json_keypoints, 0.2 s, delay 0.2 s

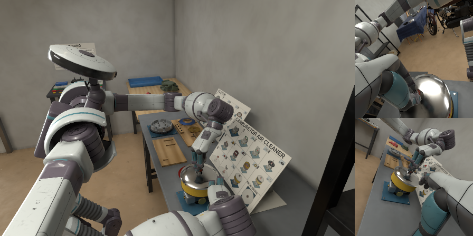R 448 -492 181, 11 23 -97, 45 86 25, 119, tips 21 -39 134, 30 155 135, 6 155 137. L 504 -264 197, -4 -4 -100, 81 58 -6, 1, tips 23 -42 153, 24 -74 156, 9 -54 82. Base. Camera 166 -925 774, 31 85 -43, 94 -35 -1
{"right": {"points": [434.7, -519.1, 297.3, 416.6, -551.5, 163.7, 479.3, -432.5, 198.6], "thumb": [21.3, -39.2, 134.0], "index": [29.7, 155.0, 135.0], "middle": [5.8, 155.2, 136.5]}, "left": {"points": [508.9, -259.2, 317.3, 512.6, -257.8, 196.9, 495.3, -270.3, 198.1], "thumb": [22.6, -42.2, 153.3], "index": [23.8, -73.8, 155.6], "middle": [8.8, -54.2, 82.3]}, "base": [0.0, 0.0, 0.000]}

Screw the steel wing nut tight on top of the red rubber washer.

{"right": {"points": [434.6, -518.9, 297.4, 416.6, -551.5, 163.8, 479.1, -432.3, 198.6], "thumb": [21.6, -39.6, 133.5], "index": [30.3, 154.7, 135.5], "middle": [5.9, 155.2, 136.5]}, "left": {"points": [509.7, -261.0, 316.3, 513.2, -260.6, 195.9, 494.4, -267.6, 197.0], "thumb": [20.6, -45.1, 152.4], "index": [24.9, -68.4, 154.6], "middle": [8.8, -54.8, 84.4]}}
